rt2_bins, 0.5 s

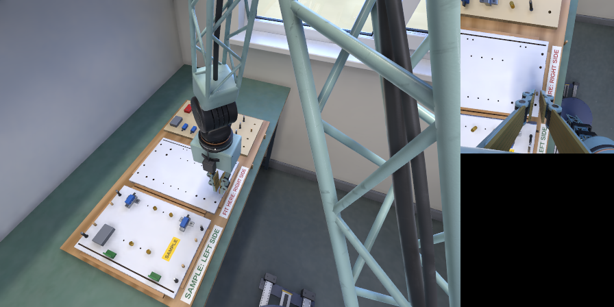R 406 423 81, 0 0 -100, 0 -100 0, 13. Camera 51 239 750, 59 24 -78, 38 -93 0

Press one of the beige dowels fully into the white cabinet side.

0 128 128 123 128 128 128 255
